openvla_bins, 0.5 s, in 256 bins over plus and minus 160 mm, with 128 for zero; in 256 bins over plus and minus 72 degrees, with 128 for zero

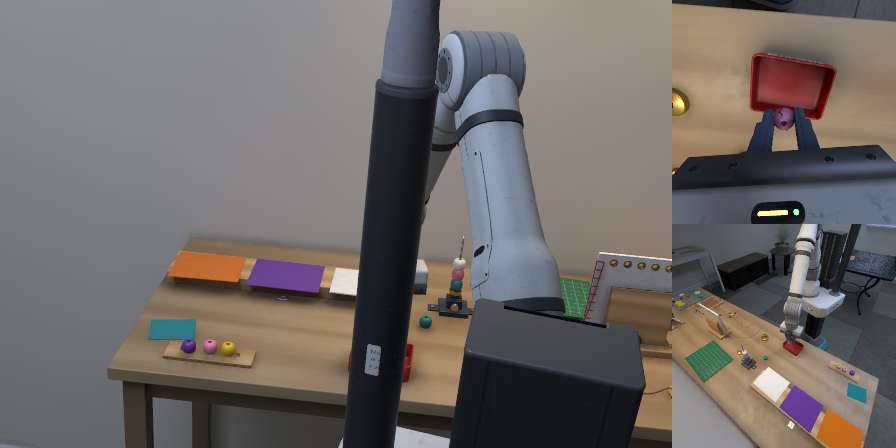R 95 179 1393, -7 91 40, -100 -3 -9, 24. Camera 1588, 7 -92 -40

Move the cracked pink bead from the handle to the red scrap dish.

119 139 121 128 129 129 0
